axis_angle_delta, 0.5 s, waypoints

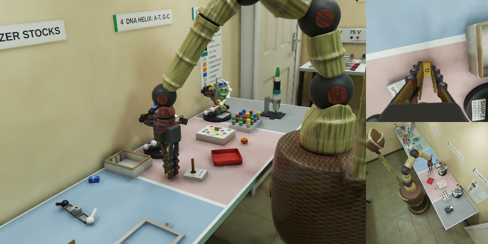R 554 69 30, 0 0 -100, 87 -50 0, 17. Base. Camera 231 1060 603, 24 -90 -35, -97 -24 -5

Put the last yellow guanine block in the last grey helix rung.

position: 0.7 1.2 6.0; rotation: 0.01 0.00 -1.00 7.4; gripper: 1.2
base: 0.0 0.1 0.0
